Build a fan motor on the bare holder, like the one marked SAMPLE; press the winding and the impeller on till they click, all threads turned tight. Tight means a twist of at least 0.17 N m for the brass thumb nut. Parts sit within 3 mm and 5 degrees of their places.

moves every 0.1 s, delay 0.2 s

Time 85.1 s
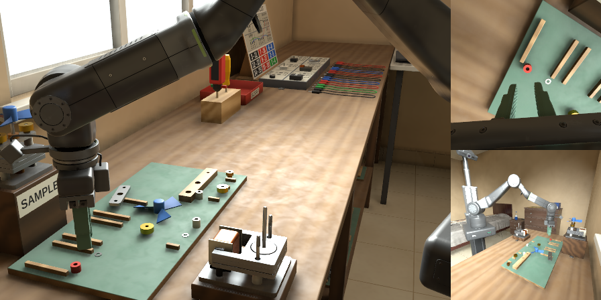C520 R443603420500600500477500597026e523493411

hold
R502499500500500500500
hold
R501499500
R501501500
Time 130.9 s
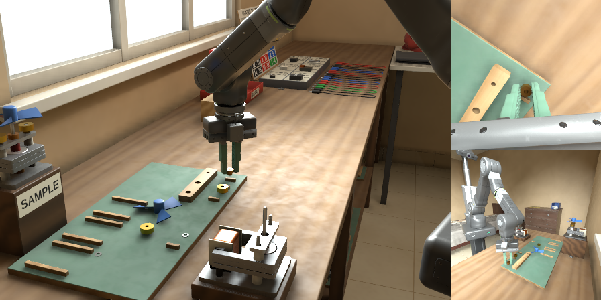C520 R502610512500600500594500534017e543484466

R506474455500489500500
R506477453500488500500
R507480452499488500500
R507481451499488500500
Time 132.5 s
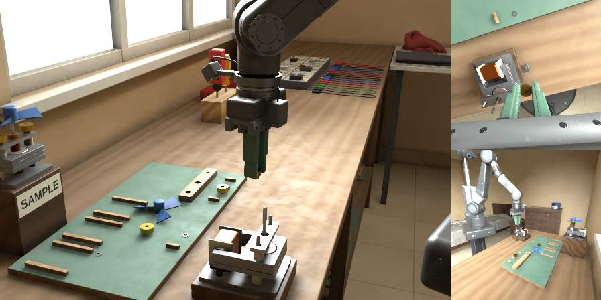C520 R511578431499600501550500587017e571451418

R504498465500492500500
R502503481500495500500
R501504493499498500500
hold
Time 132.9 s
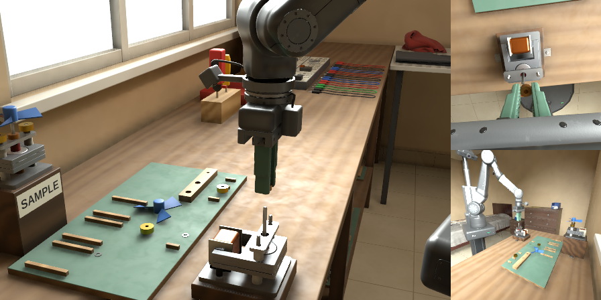C520 R513576413500600501536499593017e576449410

hold
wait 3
R501500501
R501500502
hold
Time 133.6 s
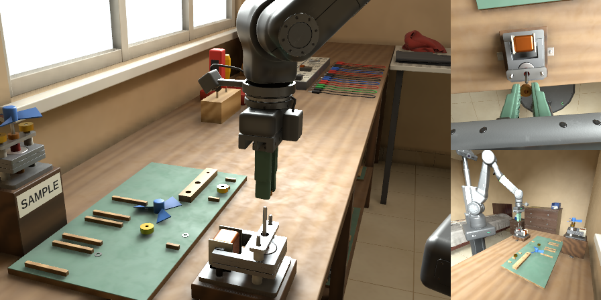C520 R513577412500600500535500593017e575450409

hold
hold
R501503501
R501507501
R501506501
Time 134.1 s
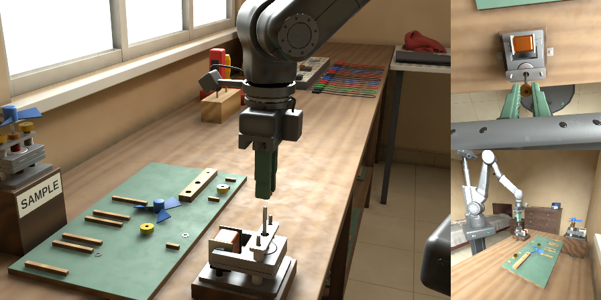C520 R513577412500600500535500593017e575450410

R501504500
R501505500
R501507501
R501505501
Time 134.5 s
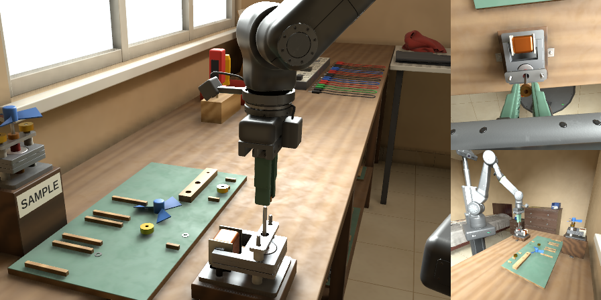C520 R513580412500600500536500593017e573450409

hold
hold
R501507500
R501516500
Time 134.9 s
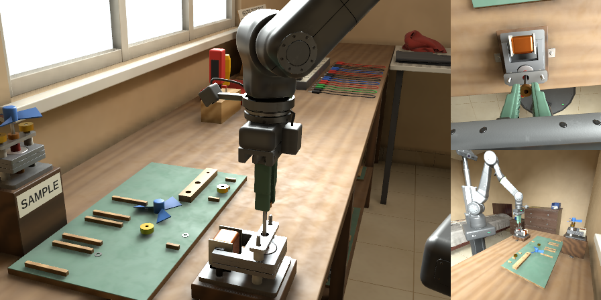C520 R513582412500600500536500593017e571451409

R501520501
R501518501
R502512501
R502506500
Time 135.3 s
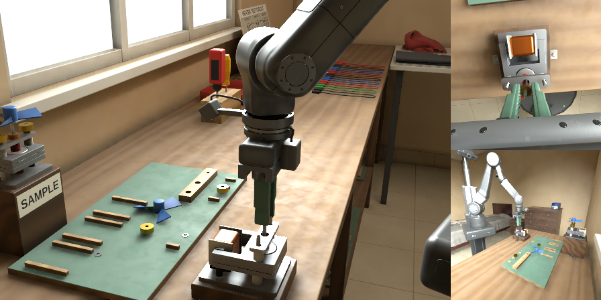C520 R513589412500600500535500593017e566454408

R501506500
R501508500
R501505501
R501501501
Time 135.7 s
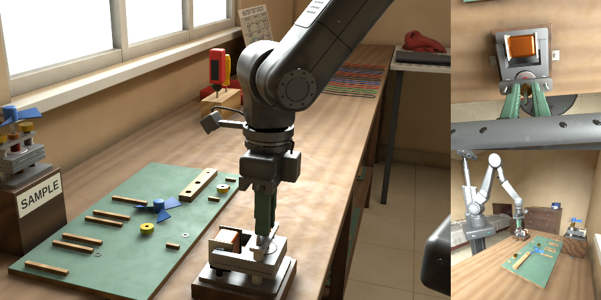C520 R513593412500600500536500593017e563455407

hold
hold
R501500500500500500510
R501500500500500500508
hold
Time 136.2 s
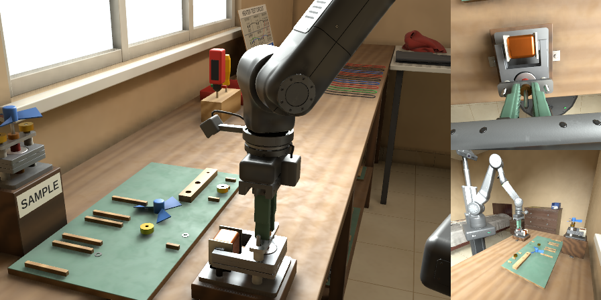C520 R513594412500600500536500593017e562456407

hold
hold
hold
hold
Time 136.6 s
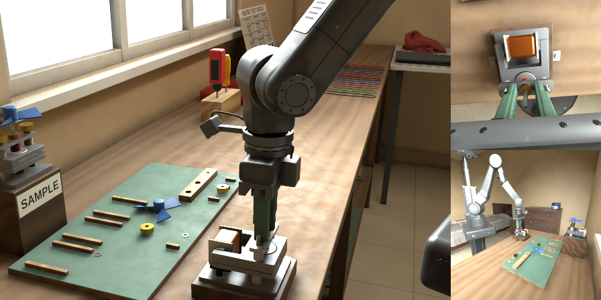C520 R513594412500600500536500593025e562456406

hold
R501488501
R500475502
R496464506500501501500
R490462512500503500497
R480475522500507500500
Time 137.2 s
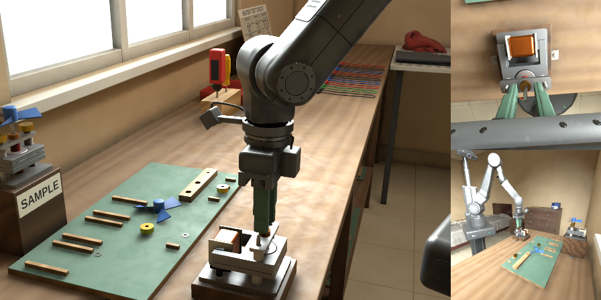C520 R513589412500600500535500593025e566454408

R473493530500509500500
R470509533500509500500
R471519531500509500500
R473525529500508500500
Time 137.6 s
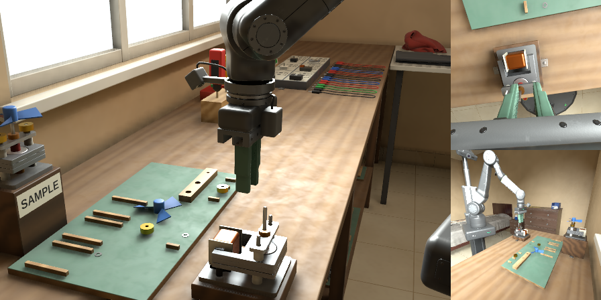C520 R505578421500600500544500590022e568452413

R475528528501508500500
R476531527501508500500
R477533526500507501500
R478534525500507501500
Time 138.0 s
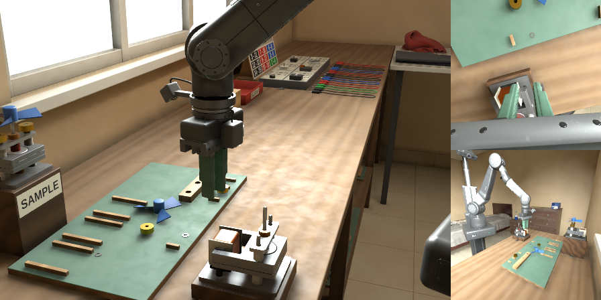C520 R493588434501600500555500584022e553461418

R481533522500507501500
R487526515
R494517509501502501500
R498508503
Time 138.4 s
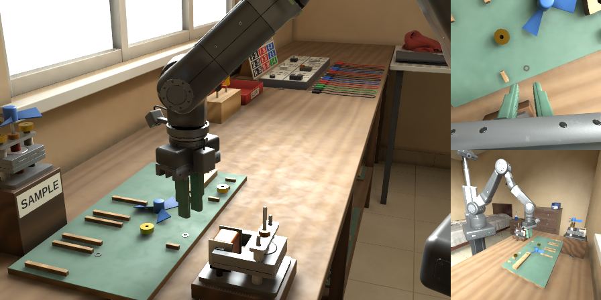C520 R483603445500600499564500577022e538473425

hold
R501499500500500500500
hold
hold
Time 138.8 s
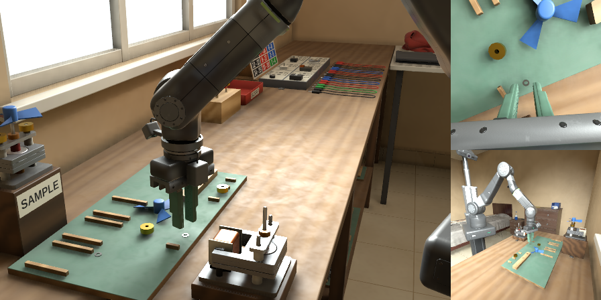C520 R481608447500600500565500576022e535477426

R501508500
R501517500
R501516500
R501509500
hold
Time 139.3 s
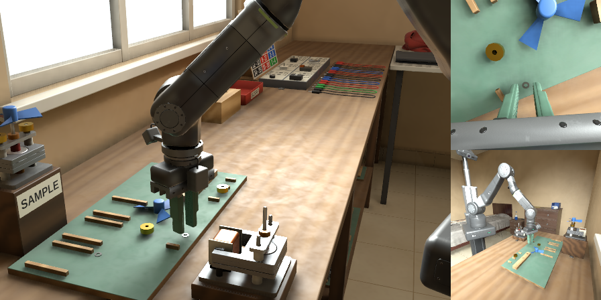C520 R481612447500600500565500576022e533480426

R502501500
R501500500500500500497
hold
R501500500500500500496
hold
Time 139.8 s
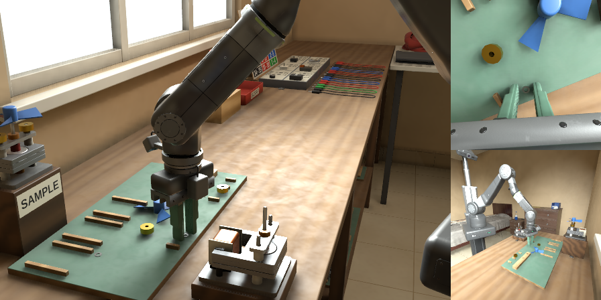C520 R481615447500600500565500576022e531481426

R502500500500500500497
hold
R502500500500500500497
hold
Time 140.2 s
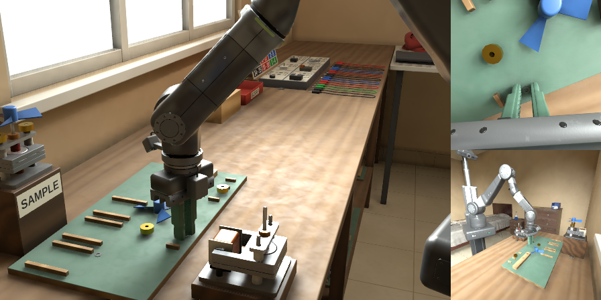C520 R481615447500600500565500576015e531481426

R502500500500500500497
hold
hold
hold
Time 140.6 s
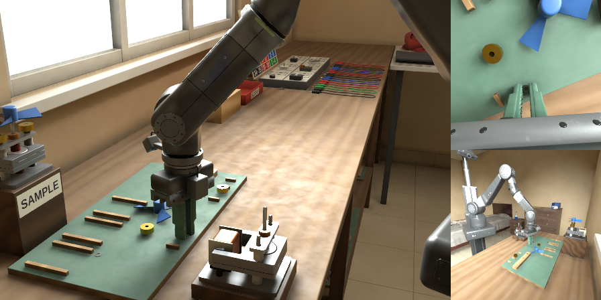C520 R481615447500600500565500576011e531481426

R502489499
R504476496500499500496
R510465488500497500508
R517462479500495500500
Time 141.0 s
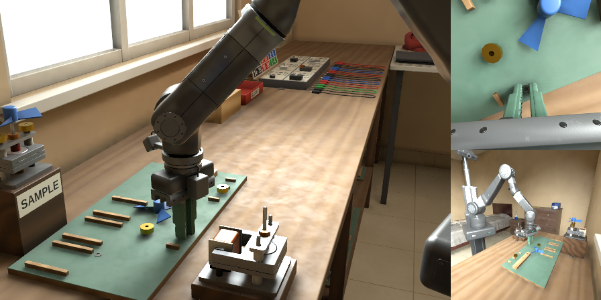C520 R481613447500600500565500576011e532480426

R521463473500494500500
R523465470500493500500
R524468468500492500500
R525470467499492500500
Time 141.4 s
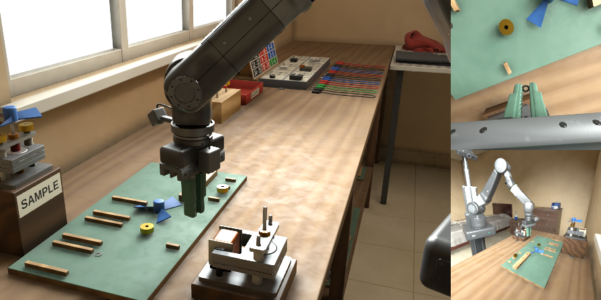C520 R487598439500600500560500580011e544468421

R525472466499492499500
R526474464500492499500
R528478463500491500500
R528484463499491500500
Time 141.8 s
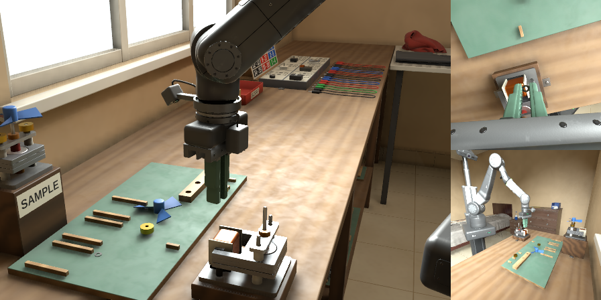C520 R497585424500600500550500587011e558457413

R525499468499492500500
R519515474500494500500
R511521485500497499500
R504518496
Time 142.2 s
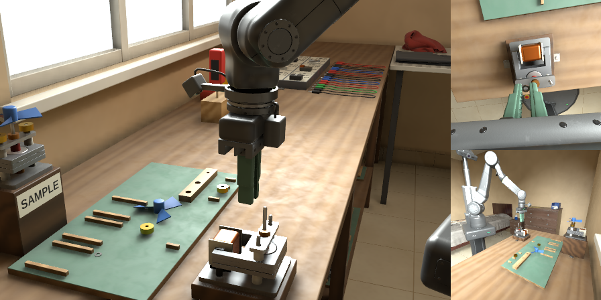C520 R508579408499600500538500592011e570452407

R501509501
hold
hold
R500500500
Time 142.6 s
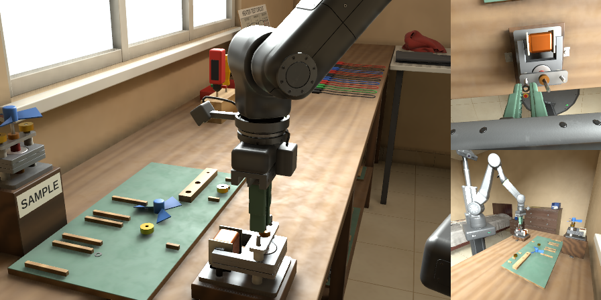C520 R511586404501600500536500593011e566454404

R500501500
R501504500
R501506501
R501506501
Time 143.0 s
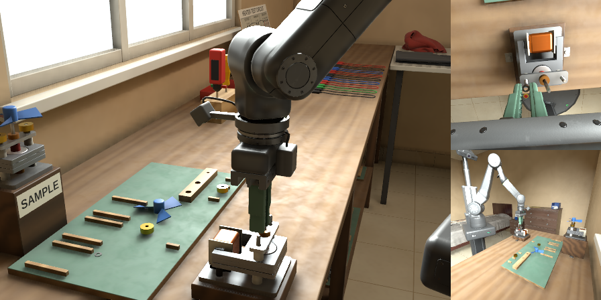C520 R510587404500600500536500593011e566454404

R501505501
R501505500
R501506500
hold
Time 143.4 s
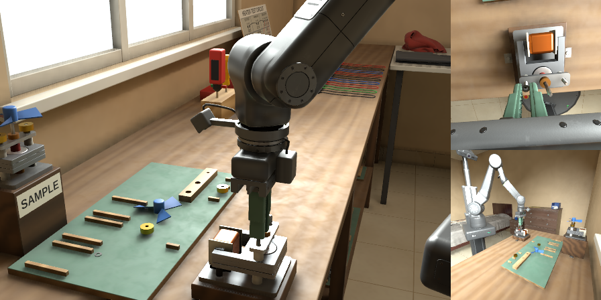C520 R511589404500600500536500593011e564455404

hold
hold
R501503501
R500507501
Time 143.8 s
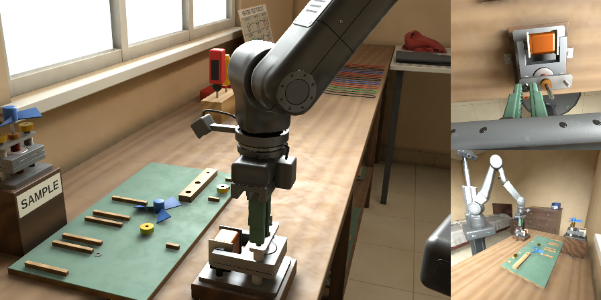C520 R511591404500600500536500593011e563456403

R500507501
R501505500500500501510
R501503500500500501508
hold
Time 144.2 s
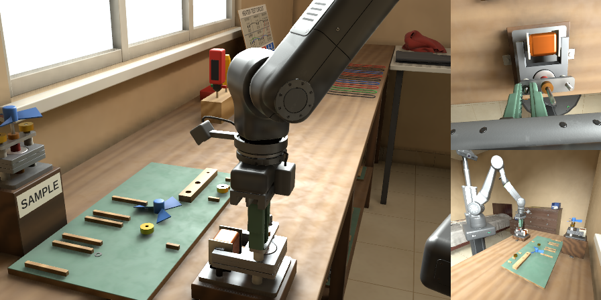C520 R510594404500600500536500593011e561457403

hold
hold
hold
hold
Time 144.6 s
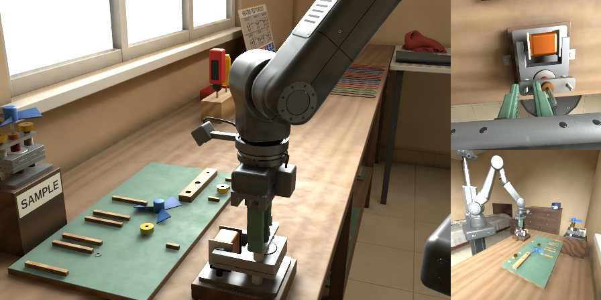C520 R510594404500600500536500593020e561457402

hold
R496491503
R489482506
R474484511499500500503
R460492517
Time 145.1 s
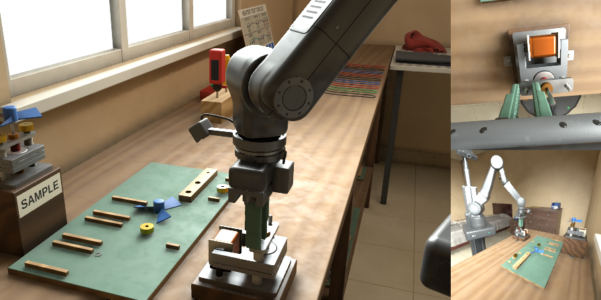C520 R509591405500600500536500593019e561457403

R452500520
R452505520
R453509520
R454511520
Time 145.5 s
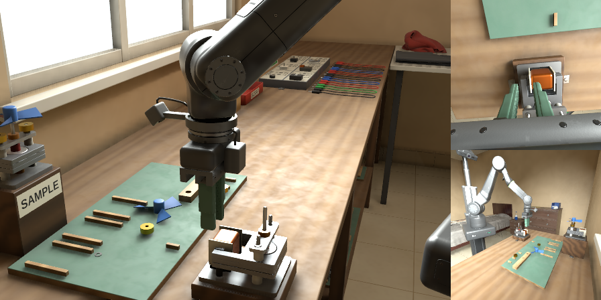C520 R491589412500600499536500593022e555460407

R454512519
R454514519
R455516519
R456517518
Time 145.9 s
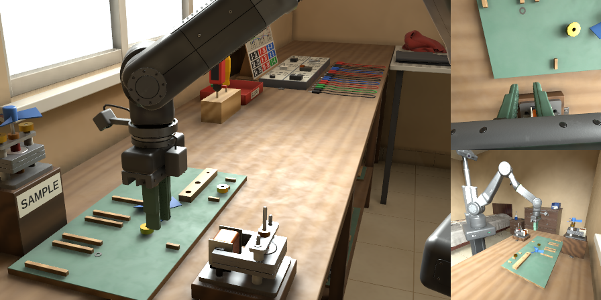C520 R471594421501600499536500593022e540471411

R458520517
R461522516
R473520512
R486514506
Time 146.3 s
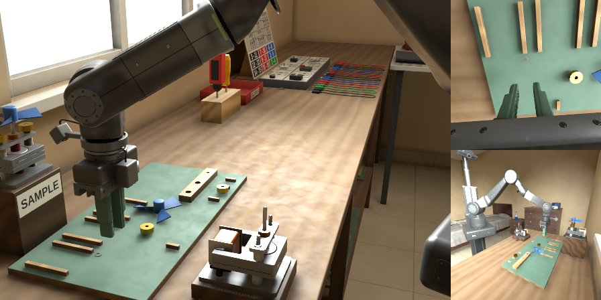C520 R451603429501600499536500593022e526487415

R495506502
hold
hold
hold
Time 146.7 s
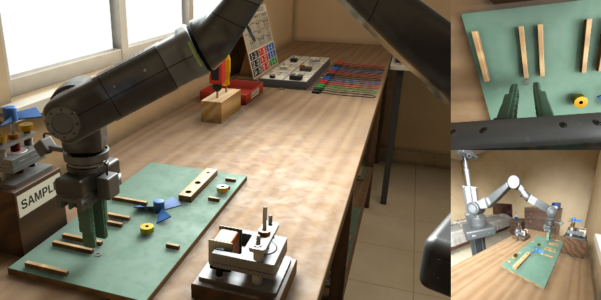C520 R445608431500600500536500593022e520497417

hold
hold
R502499500
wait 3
R501506499500504500500
R501512498500508500500
R501512498500507500500
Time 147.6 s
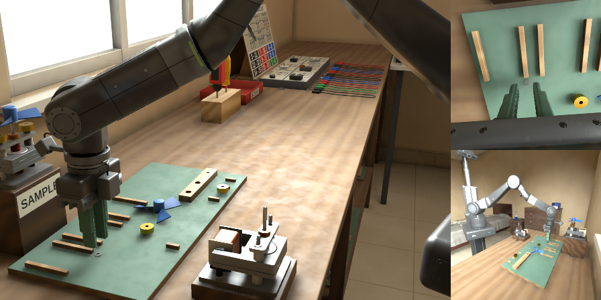C520 R445608431500600500536500593022e520497417

R501507499
R501505500
R501506500
hold
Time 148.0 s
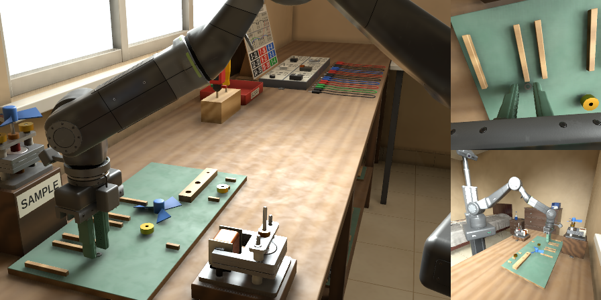C520 R445613431500600500544500590022e519499416

hold
R502500500500500500497
R502500500500500500496
hold
hold
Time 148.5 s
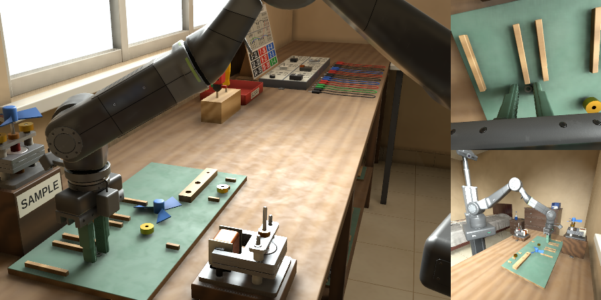C520 R445615431500600500543500590022e518500416

R501500500500500500497
hold
R501500500500500500497
hold
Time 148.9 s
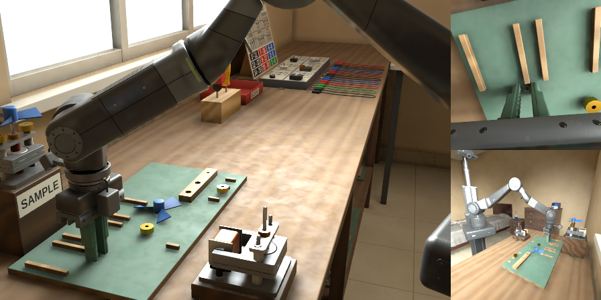C520 R445615431500600500543500590015e518500416

R501500501500500500497
hold
hold
hold
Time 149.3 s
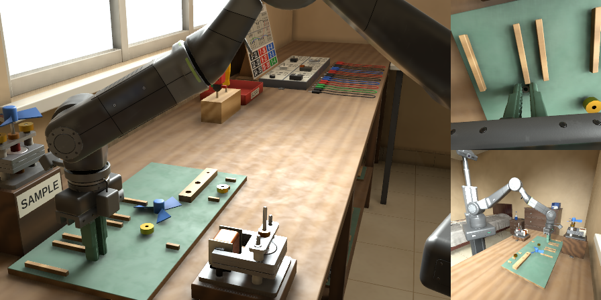C520 R445615431500600500543500590011e518501416

R507490499
R515480498500499500496
R529473496500499501508
R542474494500499500500
